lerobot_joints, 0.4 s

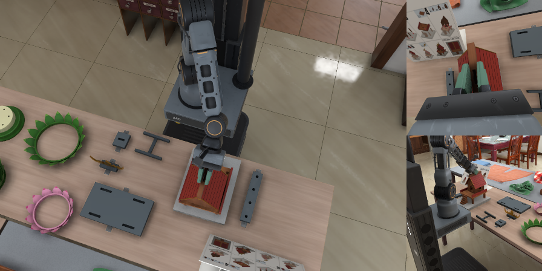R joints -31 -1 132 109 -21 91, 459 163 971, 71 3 -70, 4 -100 0, 14. Torso joints 421. Base. Camera 824 280 2065, -42 -14 -90, -31 95 0
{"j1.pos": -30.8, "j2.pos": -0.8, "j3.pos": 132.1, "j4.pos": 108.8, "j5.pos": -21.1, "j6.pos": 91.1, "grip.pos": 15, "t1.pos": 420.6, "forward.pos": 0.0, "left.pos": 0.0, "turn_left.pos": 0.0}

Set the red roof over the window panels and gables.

{"j1.pos": -30.6, "j2.pos": -0.8, "j3.pos": 132.1, "j4.pos": 108.8, "j5.pos": -20.9, "j6.pos": 91.0, "grip.pos": 33, "t1.pos": 420.6, "forward.pos": 0.0, "left.pos": 0.0, "turn_left.pos": 0.0}
